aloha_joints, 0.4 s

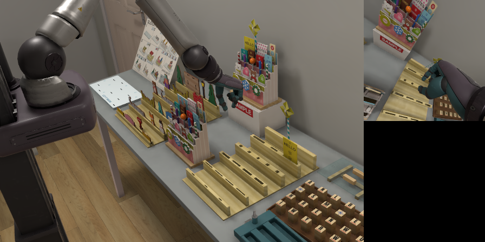R joints -27 59 -29 102 -45 -20 64, 591 55 240, -3 -2 -100, 100 6 -3, 7, tips 15 31 125, 15 63 126, 6 44 74, -10 41 66, -22 40 58. Torso joints 960. Base. Camera 81 -1037 917, 25 82 -51, 92 -36 -13
[-0.479, 1.038, -0.498, 1.784, -0.786, -0.354, 1.117, 0.07, 0.015, 0.031, 0.125, 0.015, 0.063, 0.126, 0.006, 0.044, 0.074, -0.010, 0.041, 0.066, -0.022, 0.040, 0.058, 0.960, 0.000, 0.000, 0.000]

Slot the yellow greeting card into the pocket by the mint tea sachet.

[-0.117, 1.189, -0.305, 1.430, -1.223, -0.282, 1.314, 0.08, 0.015, 0.031, 0.125, 0.015, 0.063, 0.126, 0.006, 0.044, 0.074, -0.010, 0.040, 0.066, -0.022, 0.039, 0.059, 0.959, 0.000, 0.000, 0.000]
